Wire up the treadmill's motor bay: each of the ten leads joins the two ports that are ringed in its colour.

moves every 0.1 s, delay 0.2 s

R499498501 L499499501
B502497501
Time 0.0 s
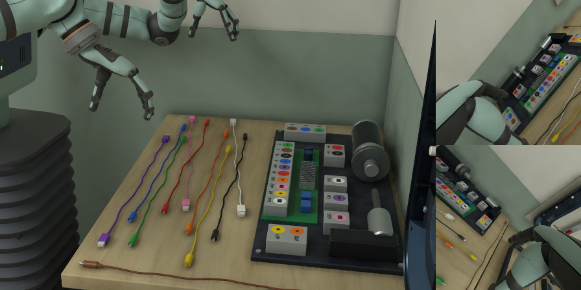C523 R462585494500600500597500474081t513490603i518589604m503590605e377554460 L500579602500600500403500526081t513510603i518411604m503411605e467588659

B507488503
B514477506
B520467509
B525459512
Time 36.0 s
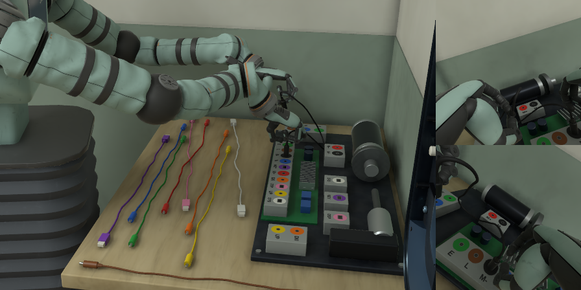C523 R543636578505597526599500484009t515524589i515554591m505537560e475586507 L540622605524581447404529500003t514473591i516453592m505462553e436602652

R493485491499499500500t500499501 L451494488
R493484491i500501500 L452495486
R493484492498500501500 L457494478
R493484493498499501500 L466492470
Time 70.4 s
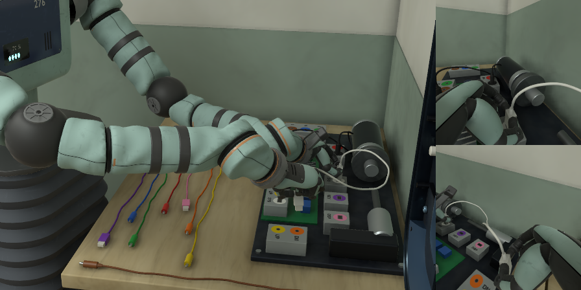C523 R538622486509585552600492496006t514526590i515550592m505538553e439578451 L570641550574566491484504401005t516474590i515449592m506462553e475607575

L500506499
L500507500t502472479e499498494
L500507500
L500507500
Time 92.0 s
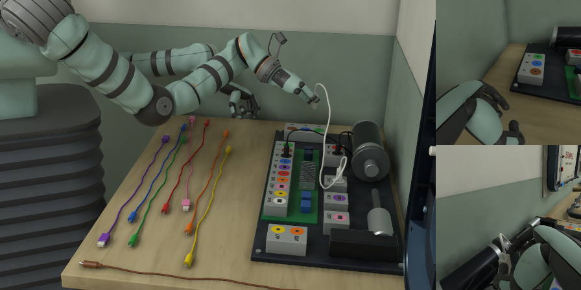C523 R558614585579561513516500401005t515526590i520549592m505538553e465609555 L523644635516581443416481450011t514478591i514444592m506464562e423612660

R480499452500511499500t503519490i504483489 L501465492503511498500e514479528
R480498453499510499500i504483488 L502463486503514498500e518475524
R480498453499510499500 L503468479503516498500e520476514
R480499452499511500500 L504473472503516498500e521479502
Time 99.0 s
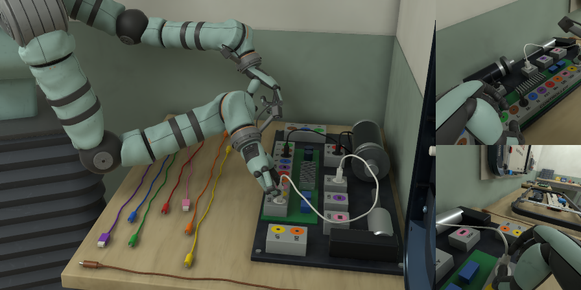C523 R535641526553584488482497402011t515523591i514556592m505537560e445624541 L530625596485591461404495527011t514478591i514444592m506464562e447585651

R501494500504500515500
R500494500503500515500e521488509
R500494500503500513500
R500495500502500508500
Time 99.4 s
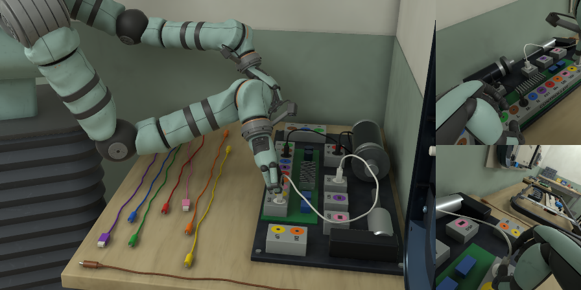C523 R535639526533594494483499401011t515523591i514556592m505536562e453620546 L530625596485591461404495527011t514478591i514444592m506464562e447585651

hold
hold
Rt500503500i500497500
R498498501t500505500i501495500
Ri501495500
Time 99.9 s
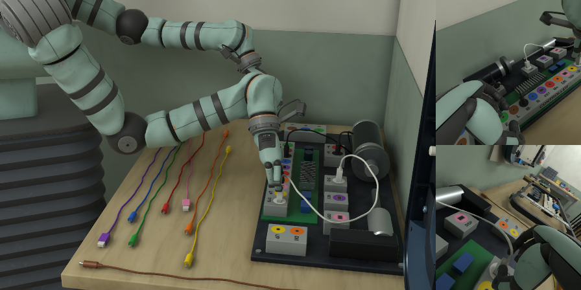C523 R535638526526597495483500401010t515523591i514556592m505536562e456618548 L530625596485591461404495527011t514478591i514444592m506464562e447585651

Ri501495500
Ri500496500
Rt500501500
Rt500502500
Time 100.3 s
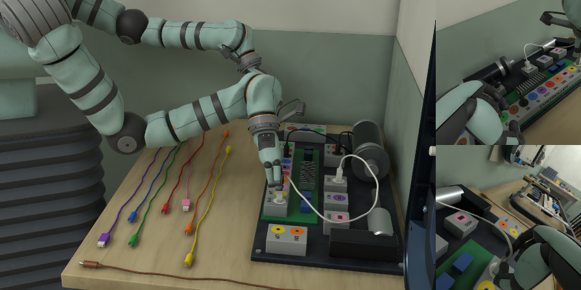C523 R535638526526597495483500401003t515528591i515550592m505536562e455618548 L530625596484591461404495527011t514478591i514444592m506464562e447585651

Rt500499499
Rt500504497i501495497m500500499
Rt500502500i500500499m499500500
Rt500503499i500497498
R499499500t501506498i501494498m500500498
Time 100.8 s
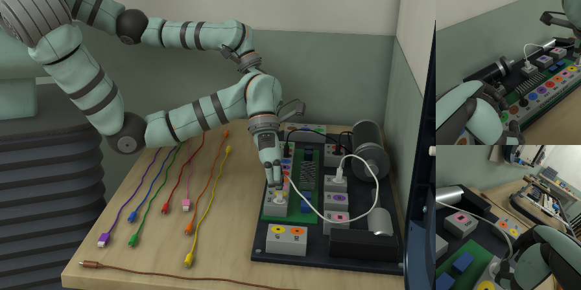C523 R535638526526596495483500401000t515530589i516546590m505536562e455618548 L530625596484591461404495527011t514478591i514444592m506464562e447585651

R499500500t501507497i502492497
R499501500i501493497m500500497
R499502500t500506497i500494497m500500497
R499504500t500504498i500496498
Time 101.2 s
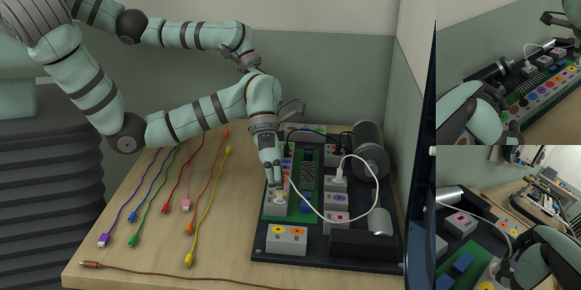C523 R535638526526596495483500401000t515531590i517546591m505536560e455618548 L530625596485591461404496527011t514478591i514444592m506464562e447585651

R499507500t500503499i501497499m500500497
R499508500t500502500i500498500
R499509500i500498500
R500510500t500504499i500496499m500501498
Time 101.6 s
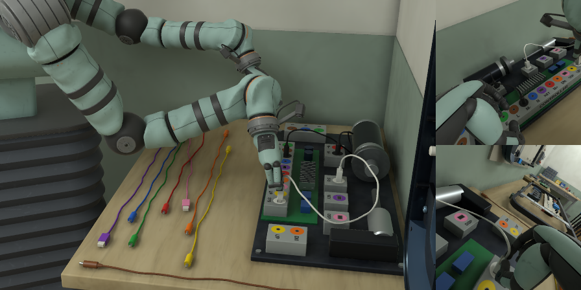C523 R535639526526596495483499401000t515530589i516546590m505537556e455618548 L529625597485591460404496527011t514478591i514444592m506464562e447585651

R500511499t500506499i501495499
Rt500508498i501493498m500501498
R501510499t501510497i502491497
Rt501510496m500500499
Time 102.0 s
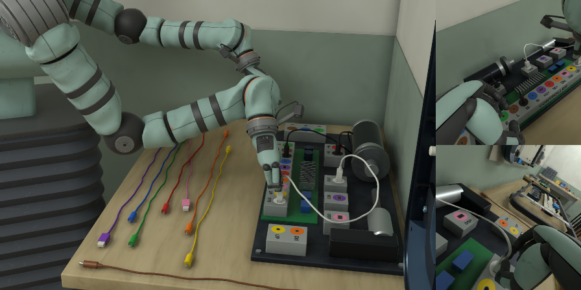C523 R534641527526596495483499401000t515530589i516546590m505538554e455618547 L529625597485591460404496527011t514478591i514444592m506464562e447585651

Ri502492496m500500499
Rt501508497i502492497
Ri501493497
R501506500t500507498i498493497
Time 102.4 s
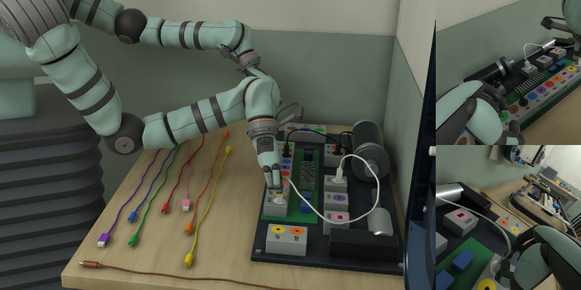C523 R534641526526596495483500401000t516531589i519546591m505538553e455618547 L529625597485591460404496527011t514478591i514444592m506464562e447585651

R500502500t499503499i497496498m500500502
R498498500500500500500t500497501i498503500m500499506
R497497500t500492503i498509501m500500507
R495495501t500491503i498510501m500500505
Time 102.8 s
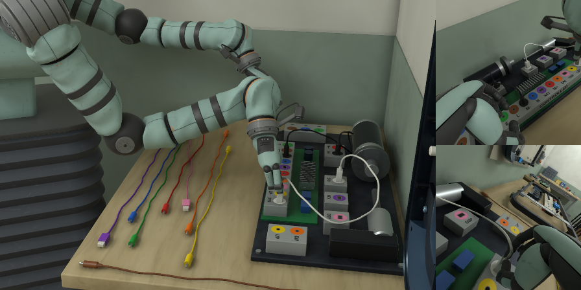C523 R534640526526596495483500401000t514530589i516547591m505537555e455618548 L530625596484591460404495527011t514478591i514444592m506464562e447585651

R482484503t499492501m500500505e492505498
R469472506499499500500t500496500e485508497
R466465507498493501500t500499499e484508495
R469463507497487503500e487507492
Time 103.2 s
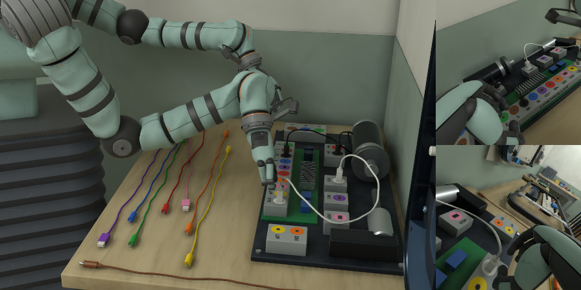C523 R528634527527596495484499401012t514522591i514556592m505537562e450621547 L530625596484591461404495527011t514478591i514444592m506464562e447586651

R476464505496485504500t500501500e494504494
R485466503496485504500e500500501
R492479502497491503500e502498504
R497492501e501499502
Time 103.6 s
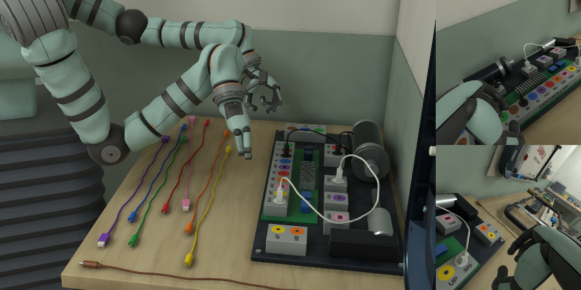C523 R517619529524597495505494400012t514522591i514557592m505537563e447623545 L530625596484591461404495527011t514478591i514444592m506464562e447585651

Re501500501
hold
hold
B493497500
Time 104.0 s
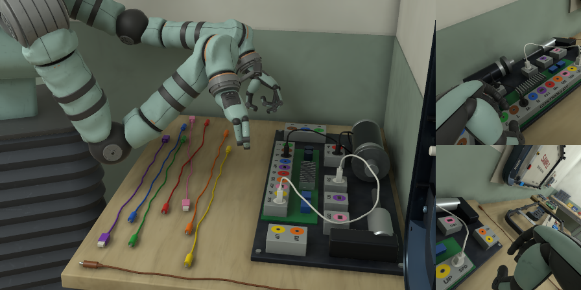C523 R517618529523597495507493401012t514522591i514557592m505537563e447622546 L530625596484591461404495527011t514478591i514444592m506464562e447585651

B480491500
B467485501
B457480501
B451477500
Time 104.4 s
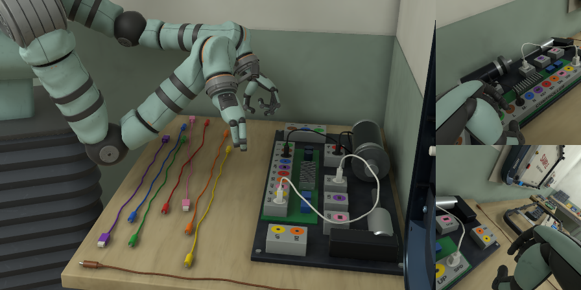C523 R512618525522597494507492401012t514522591i514557592m505537563e440623540 L525626592484590460404495527011t514478591i514444592m506464562e441586646

B448475500
B449476501
B455479501
R502499504 B464484500
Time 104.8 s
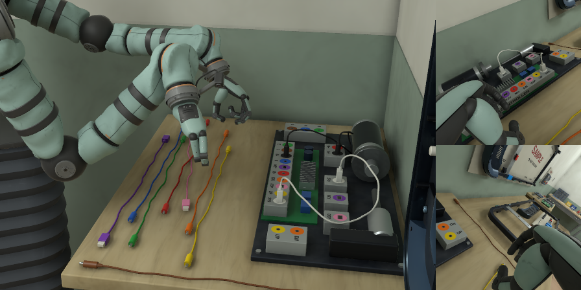C523 R493618505523597495507493400012t514522591i514557592m505537563e424622523 L506625572485591461404496527011t514478591i514444592m506464562e424586628

B476489500
B489495500
hold
hold
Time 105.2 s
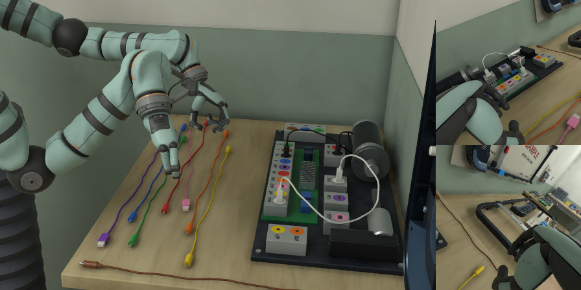C523 R484617497523597495507493400012t514522591i514557592m505537563e415622514 L497624564485591461404496527011t514478591i514444592m506464562e415585619

hold
hold
hold
hold
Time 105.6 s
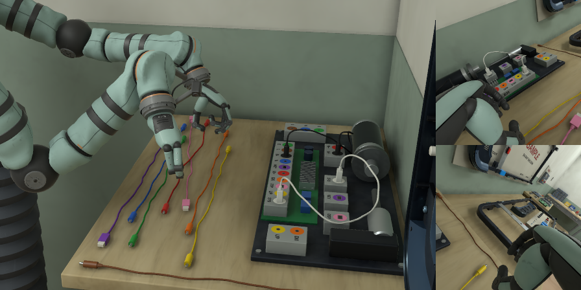C523 R486618498522597494507493401012t514522591i514557592m505537563e415622514 L499625565484590460404495527011t514478591i514444592m506464562e415585619

hold
hold
R498500502497493503500t500497500i500502500 L497499505505499499500t500503500i500497500
R495500502495486507500 L494499509511498497500
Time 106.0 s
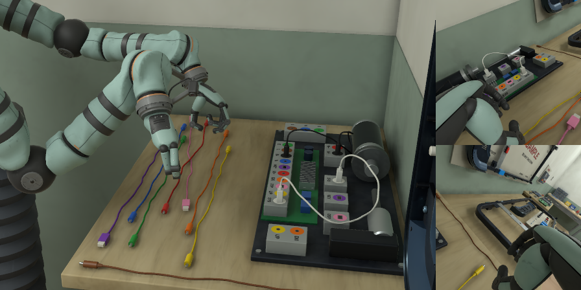C523 R485618498523597495507493401012t514522591i514557592m505537563e415622514 L498625565485591461404495527011t514478591i514444592m506464562e415585619

R491502501494484508500 L489501516513498496500
R487504502494484508500 L486502523513498497500
R484506504495484508500 L484503529513498497500
R482507504495483508500 L483504533512498497500
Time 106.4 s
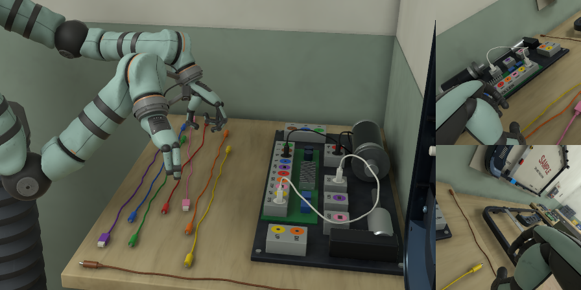C523 R482619498513599490530487406015t514520591i514559592m505537563e412625508 L495626572490597477403495523015t514480591i514441592m506464562e413588626

R480509505494483508500 L483506534511498498500
R478510505494484508500e481505478 L483506534511498498500
R477512505495484508500 L483506534510498498500
R476513504495484508500 L483507533510498498500
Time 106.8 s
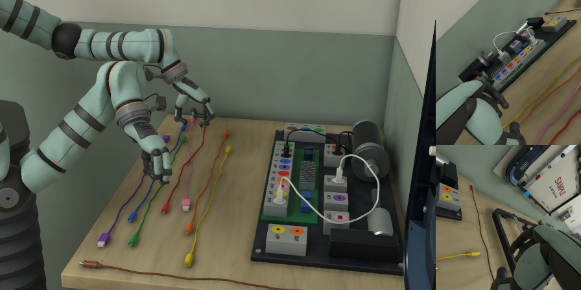C523 R473624500505599484555484418015t514520591i514559592m505537563e403627500 L488629587495600494402496519015t514480591i514441592m506464563e407592637

R476513505495484508500 L483507533510499499500
R476514506495484508500 L483507533509499499500
R476515505494484508500 L484509533510498498500
R477515504494484508500e482498479 L484509533510498498500
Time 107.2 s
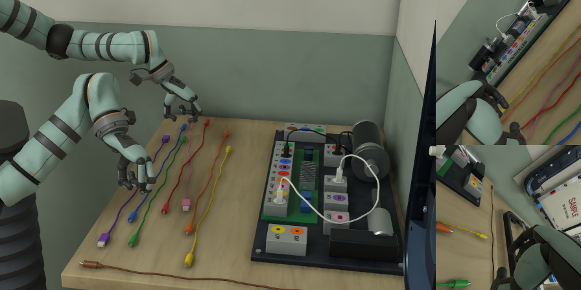C523 R463630502498597476575485436015t514520591i514559592m505537563e394628489 L481633602497600508401496516015t514480591i514441592m506464563e400595647

R479515504495484508500e482498483 L484510533511498498500
R481515504495484508500e485496482 L484512532512498498500
R484515504494484508500e492494479 L485513529512498497500
R487515503494484509500e499492476 L487513525513498497500
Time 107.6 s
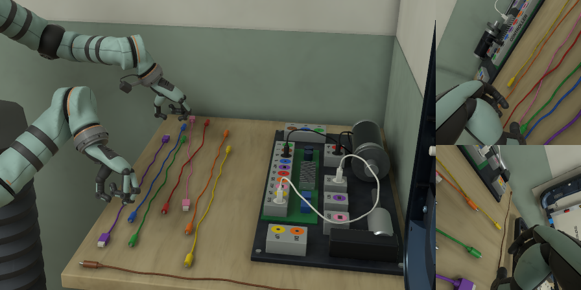C523 R454638504494594466590490458015t514520591i514559592m505537563e386627480 L474638617500597525401497513015t514480591i514441592m506464563e392597655

R491514502495484509500 L490515517513498497500
R494513501496485508500 L494513510512498497500
R497508500497491504500 L496508504508498498500
hold
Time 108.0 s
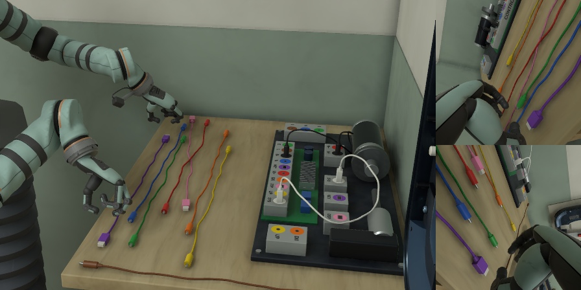C523 R449644504492589456598499481015t514520591i514559592m505537563e387623470 L470644626504591542400500509015t514480591i514441592m506464563e387599656

L499499500
hold
hold
hold
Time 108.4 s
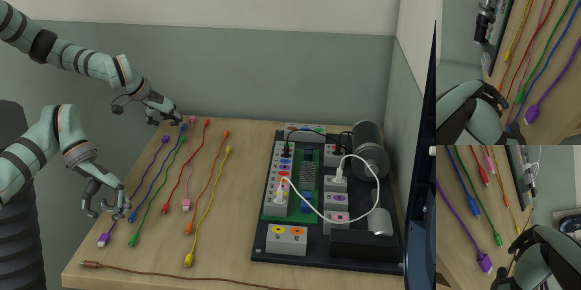C523 R449645504493589455599499484015t514520591i514559592m505537563e388623469 L469645626504589545400500508015t514480591i514441592m506464563e387600656

hold
L500499499
hold
hold
hold
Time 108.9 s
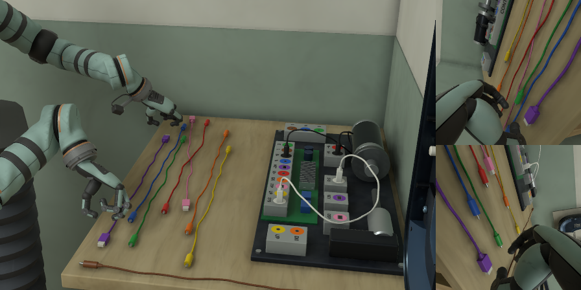C523 R449645504493589455599499483015t514520591i514559592m505537563e388623469 L470645626504589545400500508015t514480591i514441592m506464563e387600656

R498506500493500502500 L499503499505501500500
R498513500485500503500 L498508498510503499500
R499516499482500503500 L499509498512503498500
R499515499483500503500 L499509498513503498500
R499513500490500502500 L498510498513503498500
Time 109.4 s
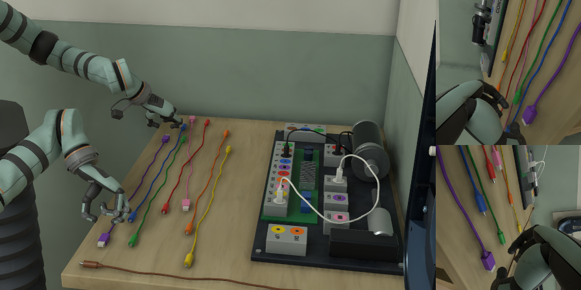C523 R449649504490581442599500483015t514520591i514559592m505537563e389624473 L470648626506585553401500511015t514480591i514441592m506464563e388602653

R499511500e499502504 L498510498511503498500e505502493
R499508499 L499510499507502499500
R499505500 L499510500
R499502500500500500500 L499508500
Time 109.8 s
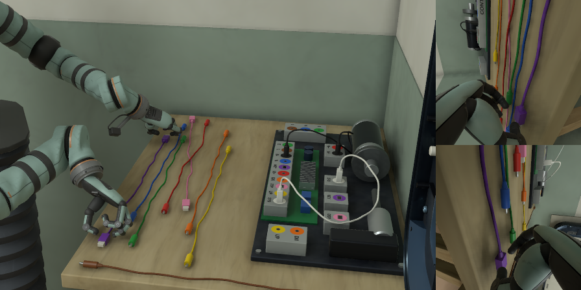C523 R449655503488573433599500483015t514520591i514559592m505537563e389625475 L470652626511574567401500515015t514480591i514441592m506464563e390603650

R499500500 L499505500
Ri500501500 L499502500
hold
hold
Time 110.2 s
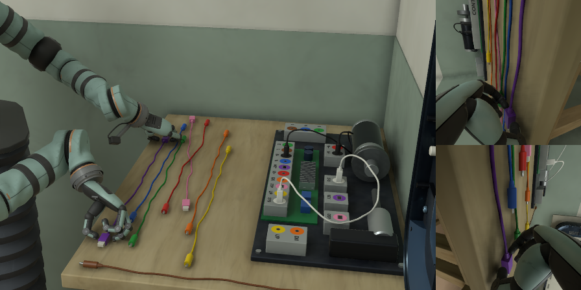C523 R449656503488573433599500483016t514520591i514559592m505537563e389625476 L470656626511573567401500516015t514480591i514441592m506464563e390604649

R499498500t501505500i501495500 L499498500t501495500i501505500
hold
R500497500i500495500 L500498500i501505500
Ri500495500 Li500505500
Ri500495500 L499498500i500505500
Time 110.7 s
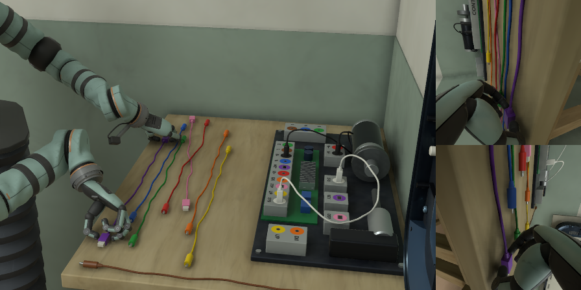C523 R449656503488573433599500483010t515523591i515555592m505537563e389625476 L470656626511573567401500516010t514477590i515445592m506464563e390604649

Rt500501500i501495500 Lt500499500i500505500
Lt500498500i501505500
R499499500t500505497i501494496m500500499 Lt500495498i501506497m500500499
Rt501513493i502488492m500500497 Lt501488494i502511492m500500497
